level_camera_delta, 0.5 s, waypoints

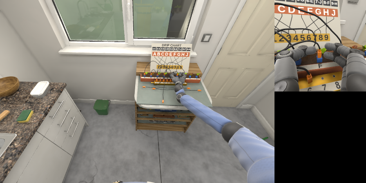R 418 766 973, 22 11 97, 97 2 -23, 22, tips 0 -23 158, 15 21 160, -15 22 160. Base. Camera 1713, 0 73 68, 100 0 0

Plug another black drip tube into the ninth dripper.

R485485387493494495499t500501500i500500499m500500500 B500500500
